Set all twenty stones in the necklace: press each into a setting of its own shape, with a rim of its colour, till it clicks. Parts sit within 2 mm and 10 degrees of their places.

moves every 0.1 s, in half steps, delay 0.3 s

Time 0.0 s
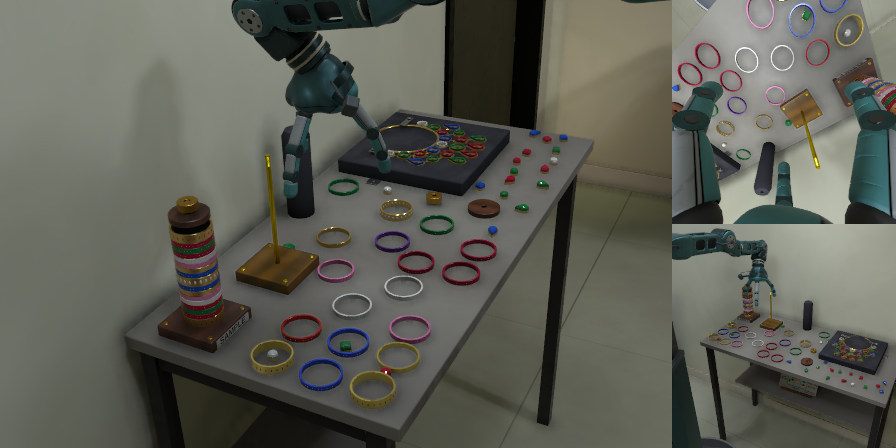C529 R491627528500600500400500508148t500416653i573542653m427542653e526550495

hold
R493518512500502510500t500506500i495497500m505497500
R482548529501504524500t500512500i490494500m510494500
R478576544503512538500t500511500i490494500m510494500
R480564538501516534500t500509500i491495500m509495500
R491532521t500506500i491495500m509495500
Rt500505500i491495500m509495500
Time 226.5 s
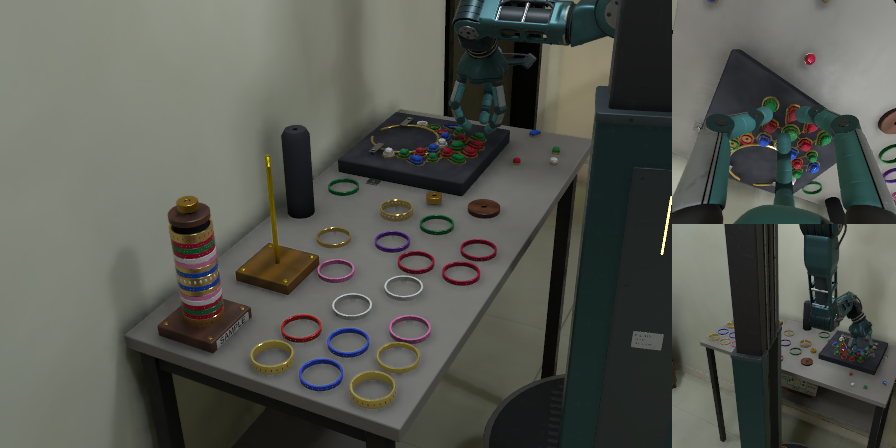C529 R570662639500600500463500407033t500475653i521512653m478512653e621595591

R531538486500480500500
R511528495500490500500
hold
hold
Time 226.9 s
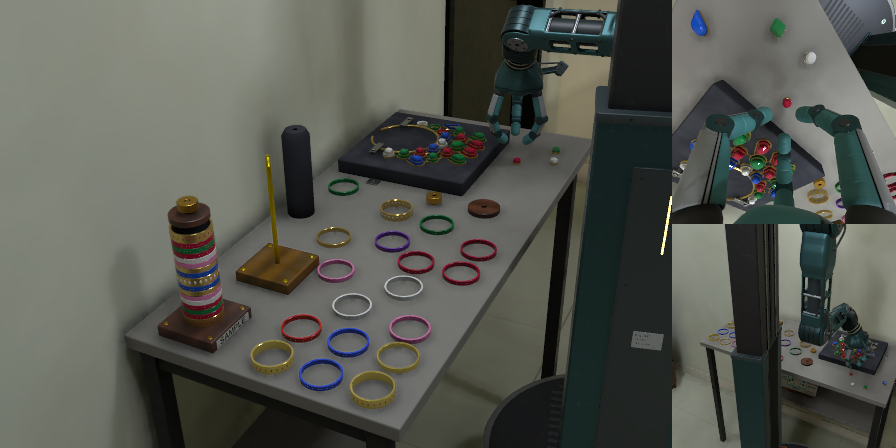C529 R583668633500600500483500401033t500475653i522512653m478513653e635597583

hold
hold
hold
hold
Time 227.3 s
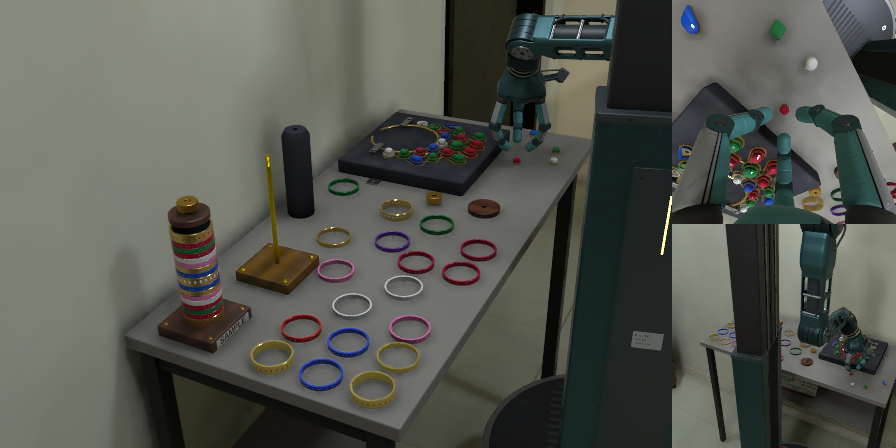C529 R583669633500600500484500401033t500475653i522512653m478513653e635597583

hold
hold
hold
R500518500t500506500i495497500m505497500
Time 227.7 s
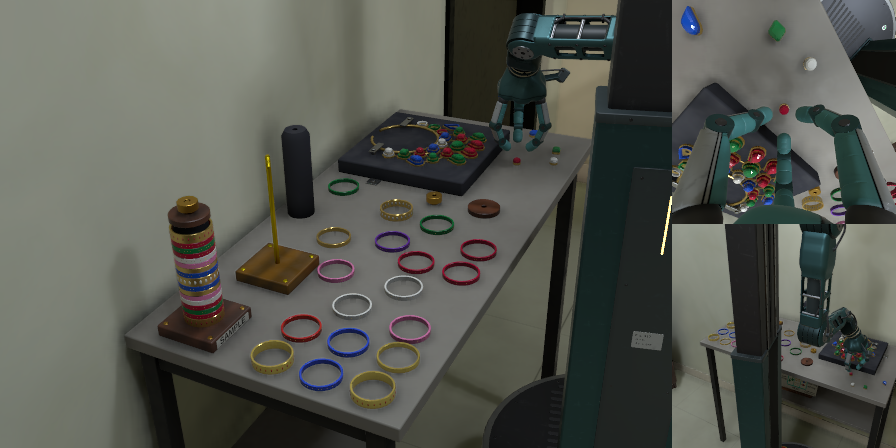C529 R583669633500600500484500401033t500475653i522512653m478513653e635597583

R500534500
R498538501t500506500i495497500m505497500
R498532501t500506499i494497499m505497499
R500524500t500506500i495497500m505497500
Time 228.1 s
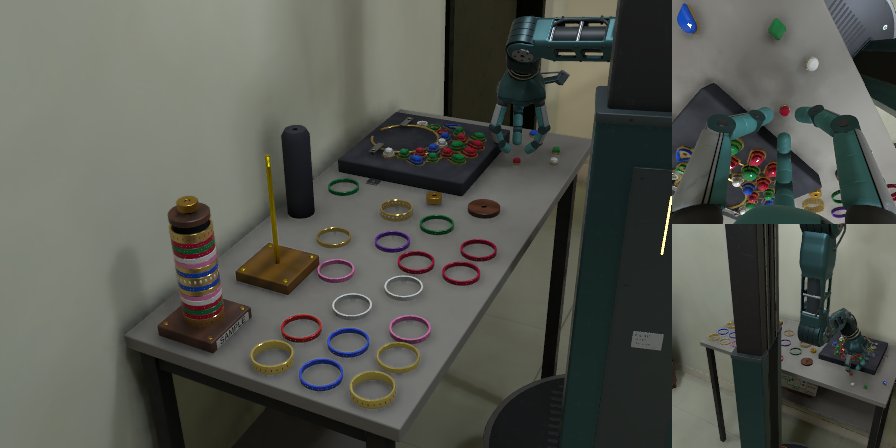C529 R583673633500600500484500401025t500480653i518511653m481511653e634597583

R500514500t500505500i495497500m505497500
R500506500t500505500i495497500m505497500
Rt500502498i496498498m503498498
Rt500505497i492496496m507496496
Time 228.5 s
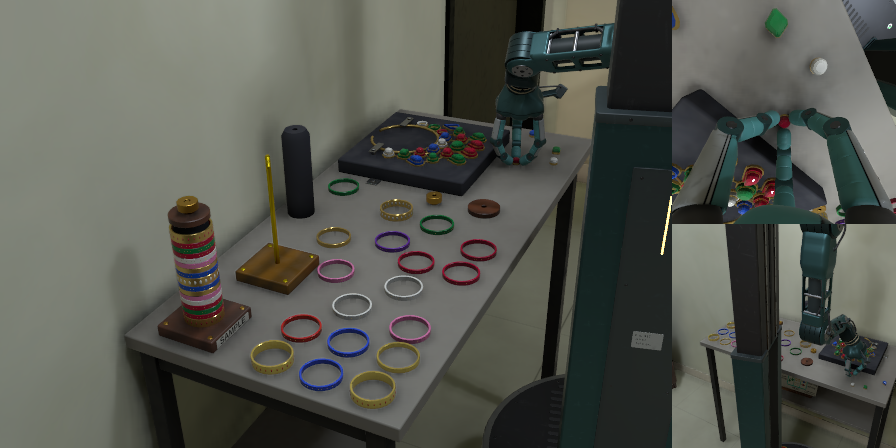C529 R583678634500600500484500401013t500486653i513508653m486508653e633597584

Rt500507496i491495494m509495494
R500504500
Rm508495496
Ri492495496
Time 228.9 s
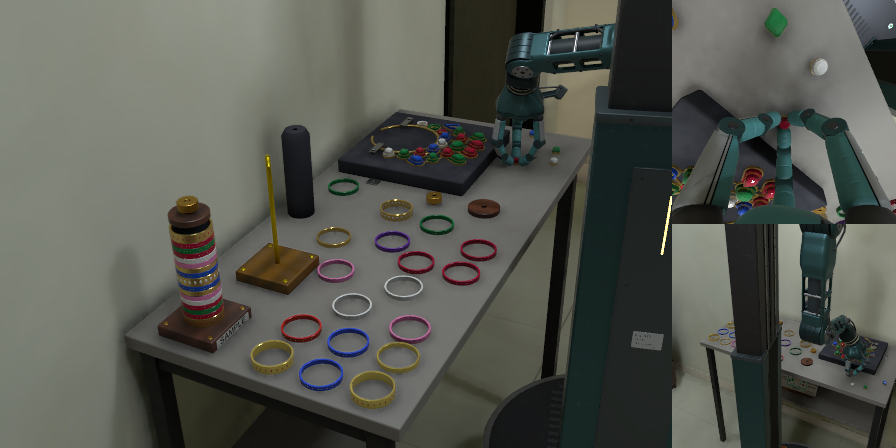C529 R583678633500600500484500401011t500487652i512507653m487507652e633597584

hold
R502496499
R502468499
R497436502
R479426515
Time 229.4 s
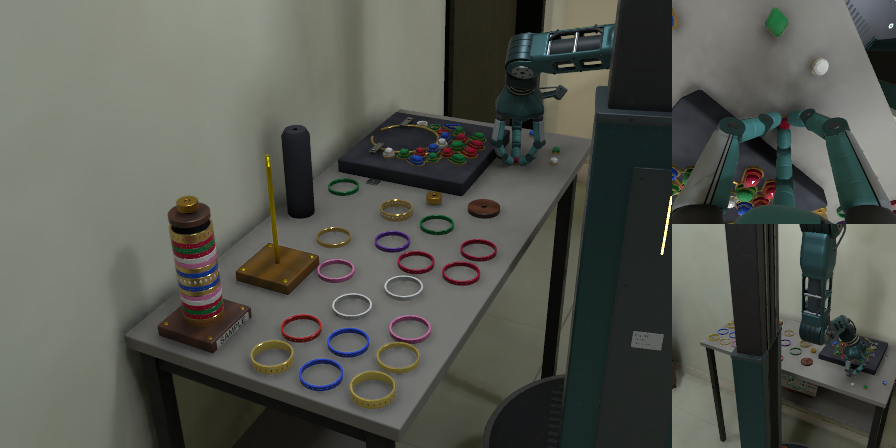C529 R583678634500600500484500401011t500487652i512507652m487507652e633597584

R459436528
R437460543
R426484551
R423498553
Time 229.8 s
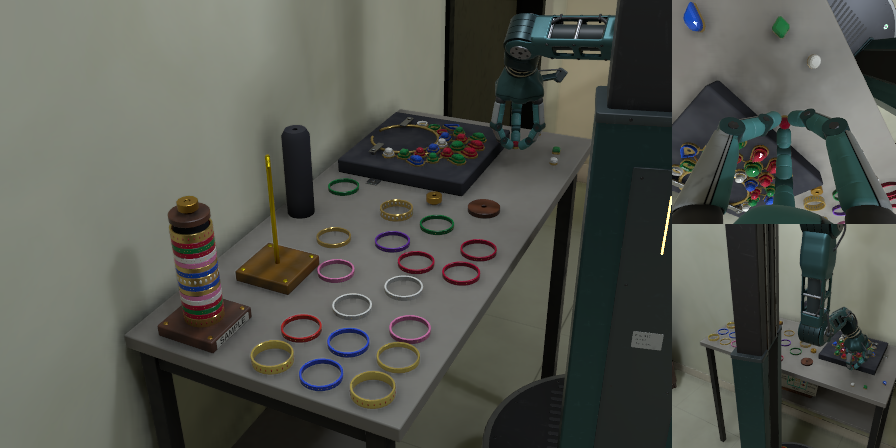C529 R581668635500600500484500401011t500487652i512507652m487507652e634597584

R421500555500498500500
R424500552
R426498551
R441500541
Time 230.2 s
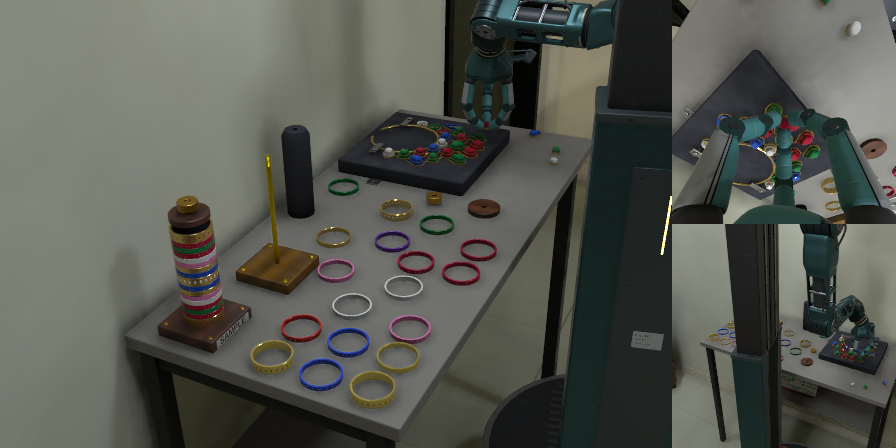C529 R565663646500600500484500401011t500487652i512507652m487507652e615594595

R456502531
R477502516
R493500505
hold
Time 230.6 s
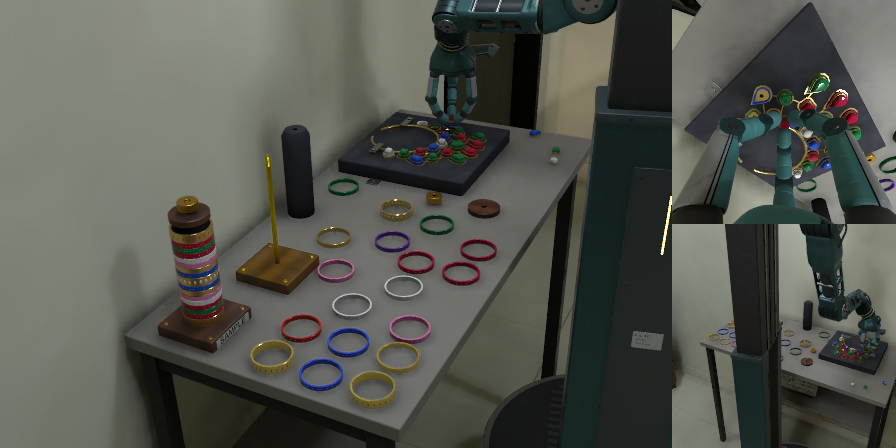C529 R550663656500600499485500401011t500487652i512507652m487507652e600588605

hold
hold
R500500500500502500500
hold
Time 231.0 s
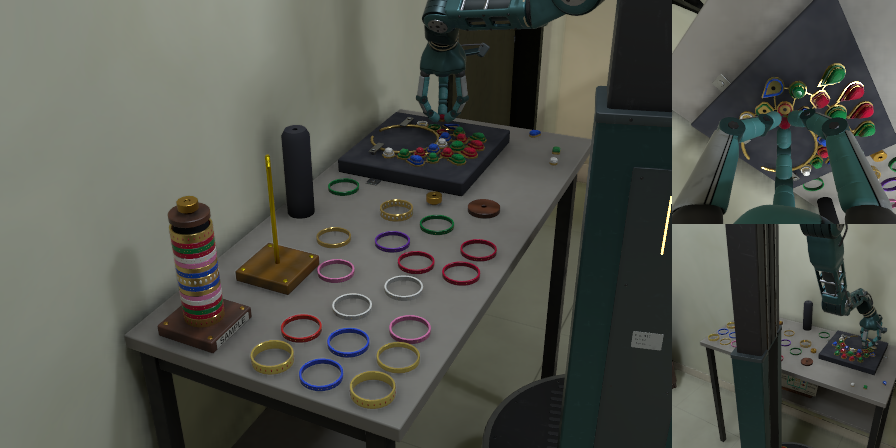C529 R549663657500600500485500401011t500487652i512507652m487507652e599587606

hold
R500514500
R500528500
R502530499
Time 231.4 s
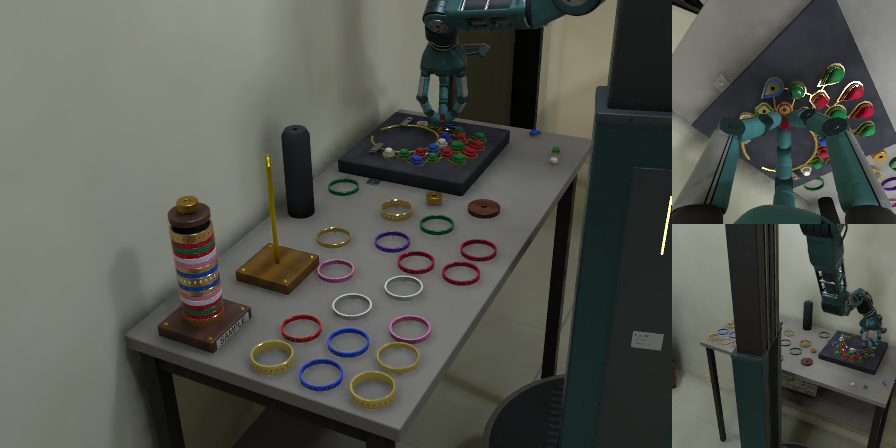C529 R549663657500600500484500401011t500487652i512507652m487507652e599587606

R500522500
R500516500
R500510500
R500506500
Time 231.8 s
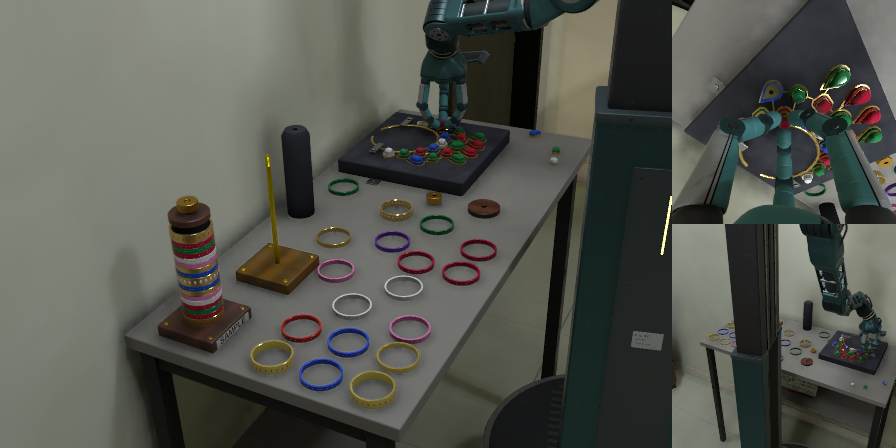C529 R549668657500600500484500401011t500487652i512507652m487507652e597586607

hold
hold
Rt500504498i494496497m506497497
R500502500500502500500t500501499i498499499m502499499
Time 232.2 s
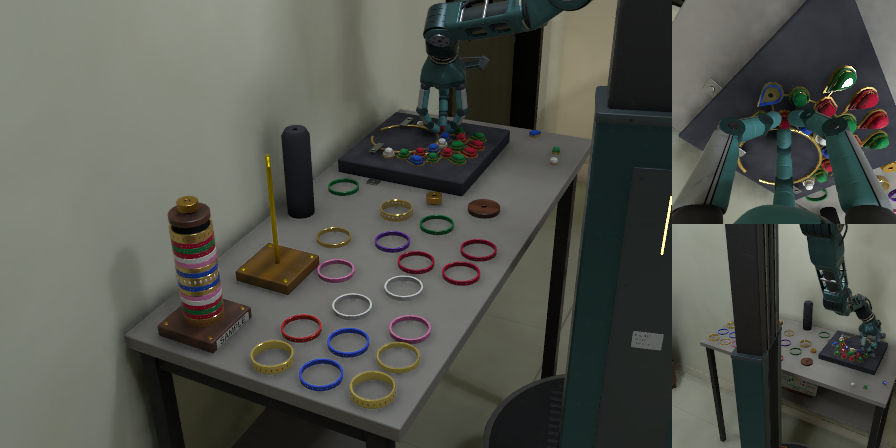C529 R549670657500600500484500401011t500487652i513507652m488507652e597585607

Rt500499500i501500500m499500500
Rt500499500i501501500m499501500
Rt500498500i501501500m498501500
Rt500498500i502501500m497502501
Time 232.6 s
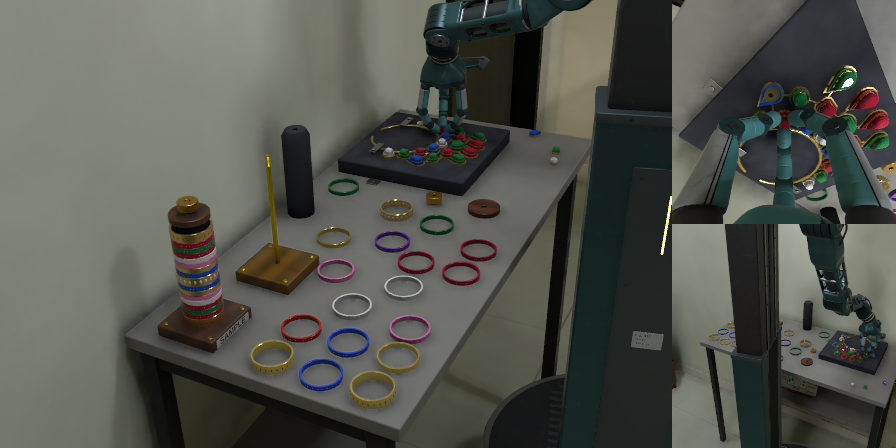C529 R549670657500600500484500401012t500486652i513507652m488507652e597585607

R500496500t500497500i503502500m496502501
R500490500i502501500m495503501
hold
Rt500499500m499501500
